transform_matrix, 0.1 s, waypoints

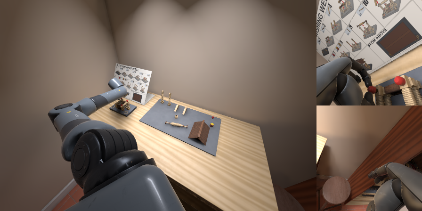R 540 -275 1139, 0 0 -100, 100 0 0, 96, tips 17 -13 122, 29 106 123, 6 107 125, -18 107 121. L 184 871 883, -27 22 -94, -58 -81 -3, 1, tips 17 -33 107, 25 -56 108, 6 -45 63, -13 -42 57. Base. Head 60 39. Camera 93 74 1398, 39 67 -63, 87 -50 0
right matrix: 0.000 1.000 0.000 0.540 1.000 0.000 0.000 -0.275 0.000 0.000 -1.000 1.139; gripper: 0.096; thumb: 0.017 -0.013 0.122; index: 0.029 0.106 0.123; middle: 0.006 0.107 0.125; ring: -0.018 0.107 0.121
left matrix: 0.769 -0.580 -0.267 0.184 -0.537 -0.814 0.220 0.871 -0.345 -0.025 -0.938 0.883; gripper: 0.001; thumb: 0.017 -0.033 0.107; index: 0.025 -0.056 0.108; middle: 0.006 -0.045 0.063; ring: -0.013 -0.042 0.057
base: 0.000 0.000 0.000
head: 1.046 0.682

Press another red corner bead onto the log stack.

left matrix: 0.768 -0.580 -0.270 0.184 -0.537 -0.814 0.220 0.871 -0.348 -0.024 -0.937 0.887; gripper: 0.000; thumb: 0.020 -0.039 0.106; index: 0.025 -0.051 0.106; ring: -0.013 -0.043 0.056
head: 1.036 0.682
